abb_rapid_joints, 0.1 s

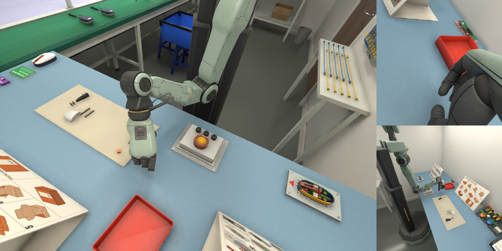R joints 47 5 118 29 -103 -44, 440 -231 60, -8 4 -100, 98 16 -7, 9, tips 22 36 129, 24 76 131, 8 52 89, -13 48 80. Torso joints 631. Base. Camera 746 -151 621, -64 6 -76, -4 99 11
MoveAbsJ [47.0,5.2,117.8,29.1,-103.5,-43.6], vmax, fine, tool0;
g_MoveTo 8.7;
Set_thumb [22.0,36.3,128.8];
Set_index [23.7,75.9,131.0];
Set_middle [8.3,52.3,89.1];
Set_ring [-13.2,47.9,80.1];
Set_torso [630.8];
Set_base [0.0,0.0,0.0];

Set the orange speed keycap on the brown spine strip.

MoveAbsJ [54.7,9.5,111.1,33.7,-104.9,-54.1], vmax, fine, tool0;
g_MoveTo 8.4;
Set_thumb [22.0,36.1,128.8];
Set_index [23.2,75.5,131.1];
Set_middle [8.3,51.7,88.8];
Set_ring [-13.2,47.9,80.2];
Set_base [0.1,0.0,0.0];
